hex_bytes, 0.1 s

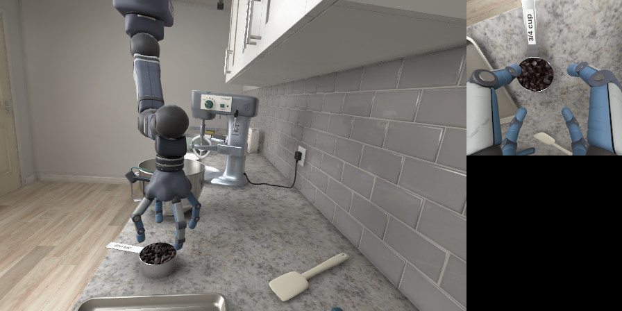R -125 305 497, 0 100 0, 82 0 58, 103, tips 0 -60 147, 60 0 147, 0 60 147, -60 0 147. Base. Camera 396, 2 22 97, 100 -9 0

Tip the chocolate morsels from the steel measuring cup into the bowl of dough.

7F47A68107F080E7D94EA800800800800800800800800800800800800800800800
